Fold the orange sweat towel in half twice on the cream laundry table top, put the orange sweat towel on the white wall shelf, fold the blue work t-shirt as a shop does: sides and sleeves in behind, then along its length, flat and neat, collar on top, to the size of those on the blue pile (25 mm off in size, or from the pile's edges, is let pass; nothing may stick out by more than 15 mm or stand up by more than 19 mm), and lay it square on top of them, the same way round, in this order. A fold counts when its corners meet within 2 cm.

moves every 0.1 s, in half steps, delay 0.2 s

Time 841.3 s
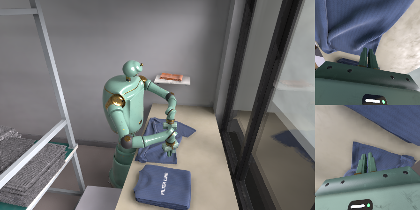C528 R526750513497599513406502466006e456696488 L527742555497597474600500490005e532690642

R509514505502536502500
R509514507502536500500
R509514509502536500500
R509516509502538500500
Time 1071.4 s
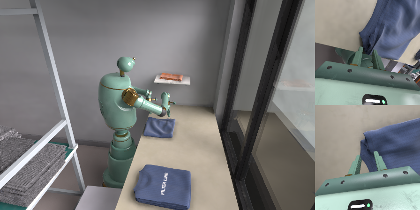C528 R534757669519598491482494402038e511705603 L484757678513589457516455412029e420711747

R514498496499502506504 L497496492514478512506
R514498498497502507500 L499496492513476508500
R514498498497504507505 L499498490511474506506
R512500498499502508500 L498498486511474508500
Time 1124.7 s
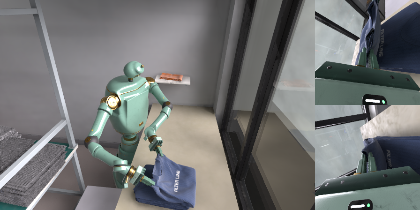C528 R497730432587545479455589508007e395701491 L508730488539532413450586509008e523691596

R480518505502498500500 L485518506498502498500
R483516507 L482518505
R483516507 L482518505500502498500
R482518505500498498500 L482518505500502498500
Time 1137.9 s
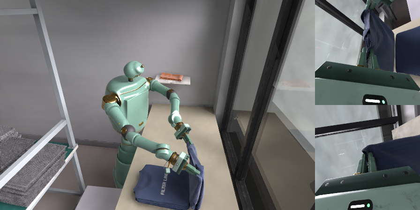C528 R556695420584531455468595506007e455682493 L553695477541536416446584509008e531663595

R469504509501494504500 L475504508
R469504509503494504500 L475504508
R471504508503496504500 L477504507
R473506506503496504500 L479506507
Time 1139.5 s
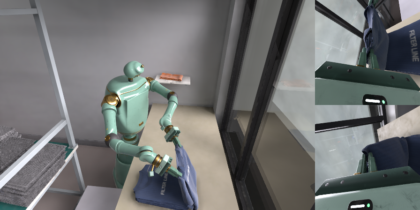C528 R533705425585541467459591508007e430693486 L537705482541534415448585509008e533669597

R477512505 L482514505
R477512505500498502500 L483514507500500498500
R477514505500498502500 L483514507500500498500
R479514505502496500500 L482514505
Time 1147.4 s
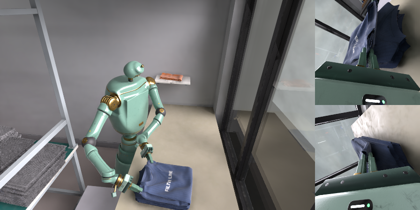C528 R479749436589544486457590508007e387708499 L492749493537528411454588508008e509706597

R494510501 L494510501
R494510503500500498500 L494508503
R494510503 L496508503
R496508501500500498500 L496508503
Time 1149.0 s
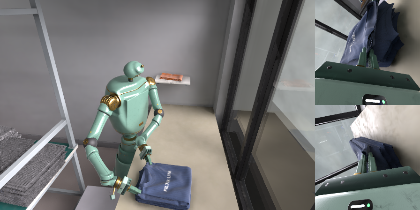C528 R478753437589543486458590508007e388712501 L490753493537528411454588508008e506708597

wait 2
R500498502 L500498502
R502496502500500498507 L502496502500500500506
R502494500 L502494500
R502494500500500500511 L502496500500500500507
R502492500 L502494500
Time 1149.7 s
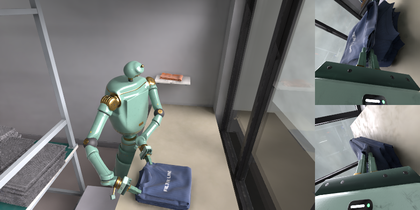C528 R478753437590542486459591508014e388712502 L490753493537528411454588508014e506707597

R502494500 L502496500
L502496500
hold
hold
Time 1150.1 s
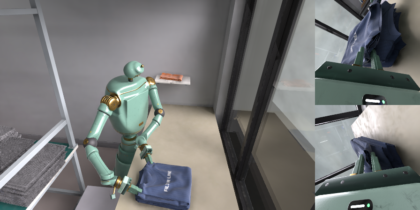C528 R478752436590542486459591508021e388711501 L491752493537527411454589508021e507707597

R496498503 L498498502
R494496503 L497498507
R490496501 L494498511
R486496502 L492496513
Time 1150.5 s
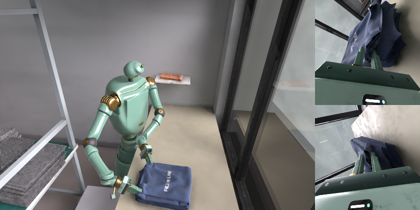C528 R478752437590542486458591508021e387711501 L490752493537527411454589508021e507707597

R482496505 L488496514
R480494505 L486496516
R478494503 L486496518
R478494503 L488496518
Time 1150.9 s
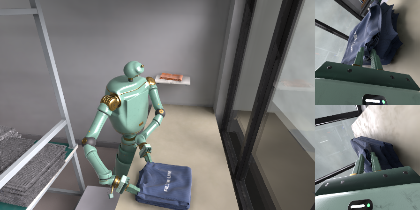C528 R474751437590542486458591508021e384710502 L488751496537527411454589508021e509709599

R480494505 L490496518
R480494505 L488494516
R480494505 L486494516
R480494503e489506510 L486496518
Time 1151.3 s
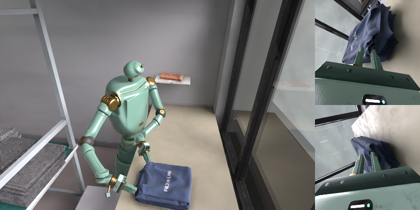C528 R470750438590542486458591508021e380709503 L486750500537527411454589508021e510710601

R482494503 L490496516
R484496504 L492496513
R488496502 L491496509
R490498501 L495498507
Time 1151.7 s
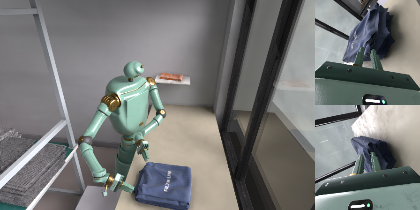C528 R466749439590542486458591508021e378710505 L483749504537528411454588508021e511712603

L499498504
hold
hold
hold
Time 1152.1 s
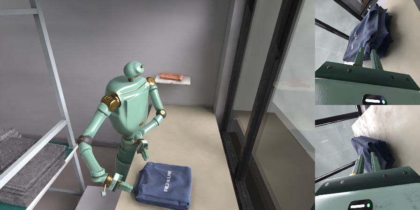C528 R465749439590542486459591508021e377710506 L483749504537527411454589508021e511712603

R498490502500500502507 L497492505500500502507
R498480502501500506520 L495484509501500504520
R496470503501500510500 L496476515501498506500
R497460505502498514515 L499468518503498508516
R497454507502498516500 L499462518503498510500
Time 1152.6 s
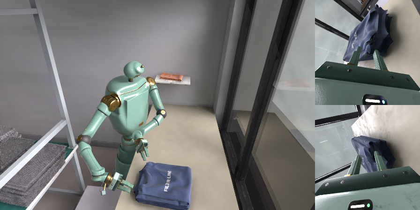C528 R464746439588545486456589508041e374705504 L482747505537529411452588509041e512712604

R499450506503500518509 L501460518504498512508
R501448508505500520500e485412464 L502460516504496514500
R505450509505498521508e495406462 L506460515504496514508
R513452508505498521500 L510460513504496514500
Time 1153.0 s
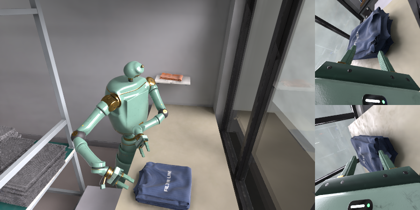C528 R464736440582556487445583510065e370689497 L482739509535534413445583510065e517712607

R520452509505498521509 L516462512506496513509
R526454510505498521500 L520464511506496513500
R530454512503500522508 L522464509504496514508
R536454511503500522500 L527464506504496514500
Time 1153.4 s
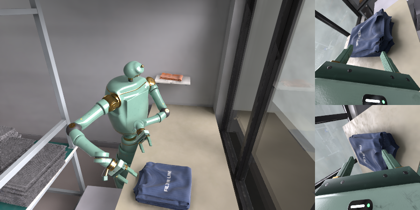C528 R468725442571570491431571513082e373670490 L485729512534542416435575512082e520711608

R540458510505498521506 L529466506504498514506
R540462510505498520500 L533470503506498513500
R538468511503500518503 L531474502506496511503
R529476508502500512500 L522480501503498508500
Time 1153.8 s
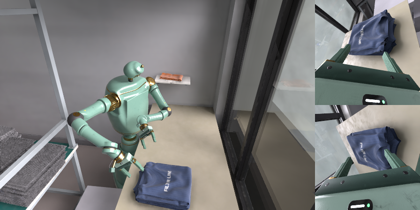C528 R475717443560580493422560514096e386647484 L491723514531548418429569513096e525709610

R519484507501498508500 L514488500501498506500
R511490504501498504500 L508494499
hold
hold
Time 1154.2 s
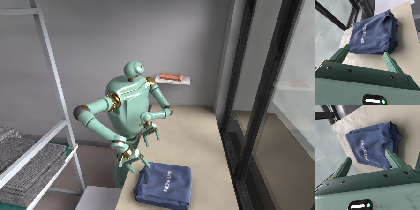C528 R481712445553585494417553514099e394640484 L496720513529551419424564513099e527708611

R498500500
hold
L505502503498502502500
L513506504497504505503
L523510507495504509500
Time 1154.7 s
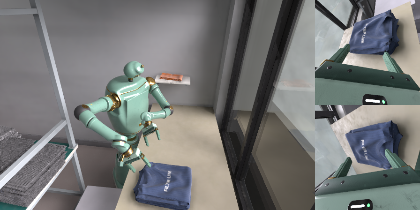C528 R481712445553585494417553514099e394640484 L496720513529551419424564513099e527708611

L529514508494506513500
L533518507492506515500
L537522507490508518500
L537524505490508518500
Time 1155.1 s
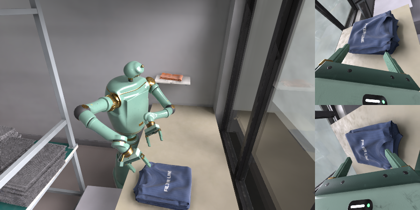C528 R481712445553585494417553514099e394640484 L501722514522550416420559514102e534707618

L535522503490508518503
L533522501493506519500
L532524499495504523500
L530524496496502527500
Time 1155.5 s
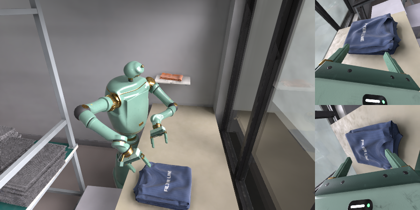C528 R481712445553585494417553514099e394640484 L509728515511546412414548515105e540707627

L530524496496500527500
L528524496496498527500
L528524496498498529500
L526526496498498529500
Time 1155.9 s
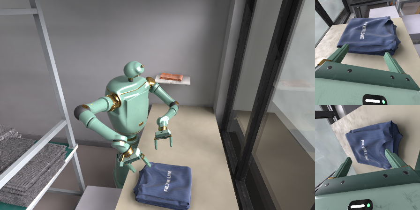C528 R481712445553585494417553514099e394640484 L515733514502545411406531514105e541707631

L526526496496498527500
L521522495498500525500
L516518496499500520500
L512514496498500514500
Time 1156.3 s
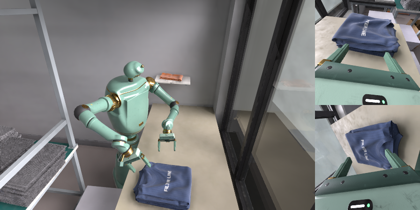C528 R481712445553585494417553514099e394640484 L521740513492542410401509513105e543706632

L508510499497500510500
L504504499499500506500
hold
hold
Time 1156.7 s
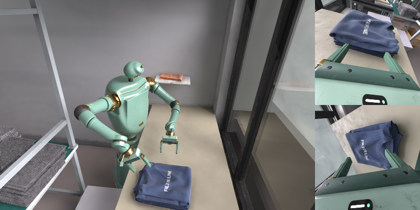C528 R481712445553585494417553514099e394640484 L523742512489541409401500513105e543704632

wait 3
L498500500
hold
L498498500
hold
